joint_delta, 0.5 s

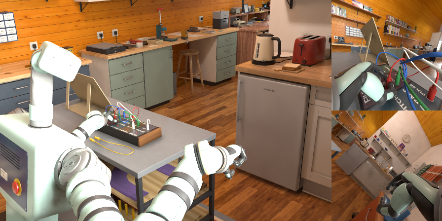R joints -47 71 72 132 89 -48 36, 389 -460 250, 50 0 -87, 87 0 50, 12, tips 14 22 90, 14 56 91, 6 37 62. L joints 32 26 15 88 3 -62 111, 655 477 58, 83 -7 -56, -18 -97 -15, 1, tips 20 -29 90, 16 -47 92, 5 -38 53. Torso joints 190. Base. Camera -330 -948 748, 64 68 -35, 72 -70 -4

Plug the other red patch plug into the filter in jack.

R499497504501504499497501t500500500i500500500m499500499 L449519514598581431482510t499508500i499492500m500500502 B500500500
